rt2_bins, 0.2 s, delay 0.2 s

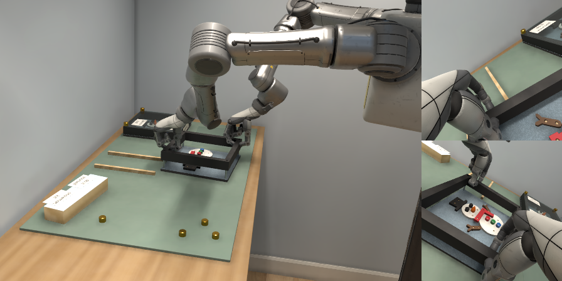R 556 -74 71, -3 12 -99, 97 25 0, 4, tips 17 36 122, 19 65 123, 7 48 68, -11 46 60. L 731 108 71, 3 -12 -99, -97 -25 0, 5, tips 17 -36 122, 19 -64 124, 7 -49 67, -12 -47 60. Base. Camera -32 1288 635, 43 -83 -35, -88 -47 6

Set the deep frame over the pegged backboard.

0 128 128 120 128 128 128 255 128 128 128 128 128 128 128 128 128 128 128 128 128 128 121 128 128 128 255 128 128 128 128 128 128 128 128 128 128 128 128 128 128 128
